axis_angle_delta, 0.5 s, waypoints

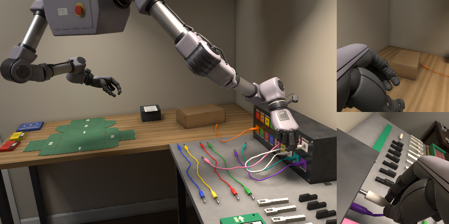R 179 -727 133, 5 -7 -100, -83 -56 0, 1, tips 14 37 124, 21 54 125, 5 52 125, -11 40 61, -27 38 55. L 258 131 253, 11 -66 -75, -97 8 -21, 22, tips 15 -28 124, 22 -65 125, 5 -66 125, -11 -40 66, -27 -38 59. Base. Camera -891 -890 596, 81 51 -29, 51 -86 -6

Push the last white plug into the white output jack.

right position: 0.9 -0.7 0.4; gripper: 0.0; thumb: 0.5 3.4 -1.7; index: -0.1 -1.8 -0.8; middle: 0.0 -1.7 -1.0; ring: 0.0 0.2 -0.5; little: 0.0 0.1 -0.3
left position: 0.0 0.0 0.0; gripper: 2.2; thumb: 0.0 0.0 0.1; index: 0.0 0.0 0.0; middle: 0.0 -0.1 -0.1; ring: 0.0 0.0 0.0; little: 0.0 0.0 0.0
base: 0.0 0.0 0.0
